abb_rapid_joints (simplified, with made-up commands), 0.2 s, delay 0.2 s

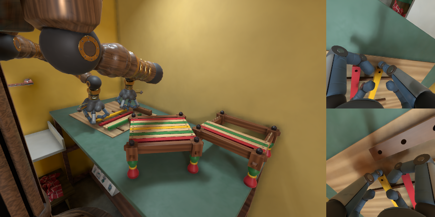R joints -3 75 -92 60 82 -71 -132, 733 221 33, 1 18 -98, -97 -25 -6, 20, tips 0 -6 181, 34 0 132, 0 34 132, -34 0 132. L joints 50 86 -121 136 63 -87 56, 434 246 34, 2 25 -97, -82 56 13, 18, tips 0 3 181, 34 0 132, 0 -34 132, -34 0 132. Torso joints 309. Base. Camera -152 -633 517, 81 47 -37, 51 -86 3
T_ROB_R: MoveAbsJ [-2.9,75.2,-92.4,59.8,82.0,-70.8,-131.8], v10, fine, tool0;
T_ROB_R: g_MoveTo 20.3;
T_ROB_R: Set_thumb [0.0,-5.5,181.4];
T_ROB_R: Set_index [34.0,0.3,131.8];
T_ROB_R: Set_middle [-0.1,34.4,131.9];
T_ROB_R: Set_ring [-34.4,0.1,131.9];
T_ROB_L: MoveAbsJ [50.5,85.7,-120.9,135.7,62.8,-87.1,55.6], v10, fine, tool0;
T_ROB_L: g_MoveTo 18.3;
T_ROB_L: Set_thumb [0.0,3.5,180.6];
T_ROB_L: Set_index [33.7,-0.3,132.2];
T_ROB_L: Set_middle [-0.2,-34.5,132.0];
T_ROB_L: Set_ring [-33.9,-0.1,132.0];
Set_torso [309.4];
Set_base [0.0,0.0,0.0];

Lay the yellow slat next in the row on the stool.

T_ROB_R: MoveAbsJ [4.6,78.4,-92.1,70.1,82.4,-74.3,-124.8], v300, fine, tool0;
T_ROB_R: g_MoveTo 4.4;
T_ROB_R: Set_thumb [0.0,2.8,176.3];
T_ROB_R: Set_index [34.1,0.3,131.8];
T_ROB_R: Set_middle [-0.1,34.2,131.8];
T_ROB_R: Set_ring [-34.5,0.1,131.8];
T_ROB_L: MoveAbsJ [47.3,89.4,-114.9,138.5,68.7,-89.3,54.3], v200, fine, tool0;
T_ROB_L: g_MoveTo 3.3;
T_ROB_L: Set_thumb [0.0,-2.6,176.5];
T_ROB_L: Set_index [34.0,-0.4,132.7];
T_ROB_L: Set_middle [-0.1,-34.7,131.8];
T_ROB_L: Set_ring [-34.0,-0.2,131.9];
Set_base [0.2,0.1,0.0];
